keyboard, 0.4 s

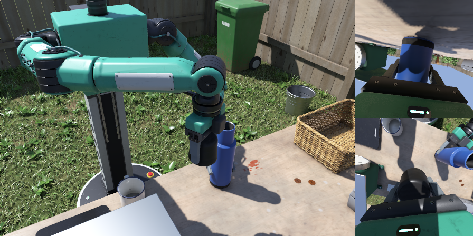R 68 468 530, 0 100 0, 57 0 82, 72. L 157 703 688, 17 34 -93, 98 -1 18, 73. Camera 1647, 0 57 82, 100 0 0

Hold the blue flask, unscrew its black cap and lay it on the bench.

R> a12 f81 s21 e11 x10 L> x10
